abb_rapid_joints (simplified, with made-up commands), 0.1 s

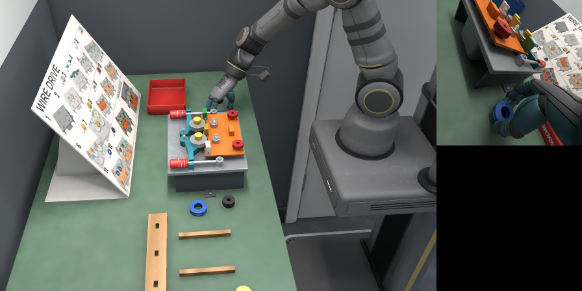R joints 23 20 -16 120 63 45 -115, 419 -146 842, 0 0 -100, 86 50 0, 33, tips 13 16 104, 21 61 105, 5 61 105. Torso joints 484. Base. Camera 507 832 1583, -6 -75 -66, -100 8 0
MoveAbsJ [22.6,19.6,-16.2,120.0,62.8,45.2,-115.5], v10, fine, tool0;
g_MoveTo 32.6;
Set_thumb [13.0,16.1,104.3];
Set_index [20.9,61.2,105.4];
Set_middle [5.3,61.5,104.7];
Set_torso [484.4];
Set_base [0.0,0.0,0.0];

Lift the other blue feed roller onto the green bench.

MoveAbsJ [23.1,21.0,-15.6,120.3,64.7,44.2,-117.9], v60, fine, tool0;
g_MoveTo 18.1;
Set_thumb [15.1,37.0,99.2];
Set_index [19.3,50.8,103.3];
Set_middle [5.1,52.1,102.0];
Set_base [-0.1,0.0,0.0];
